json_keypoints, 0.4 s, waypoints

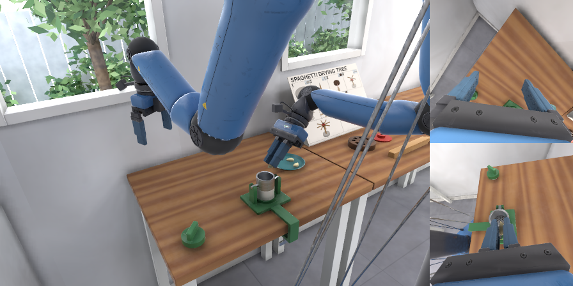R 343 -71 122, 7 71 -70, 100 -10 0, 14. L 572 171 231, 10 -2 -99, 28 -96 5, 94. Camera -106 493 532, 71 -56 -43, -65 -76 -7
{"right": {"points": [334.7, -155.8, 206.7, 325.9, -69.0, 122.5, 359.5, -72.3, 122.4]}, "left": {"points": [559.9, 174.0, 350.5, 588.3, 116.5, 234.2, 556.5, 225.8, 228.2]}}

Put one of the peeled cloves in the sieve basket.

{"right": {"points": [328.9, -133.4, 213.5, 315.8, -46.7, 130.1, 347.7, -47.9, 129.9]}, "left": {"points": [559.9, 174.0, 350.7, 588.3, 116.4, 234.4, 556.5, 225.7, 228.4]}}
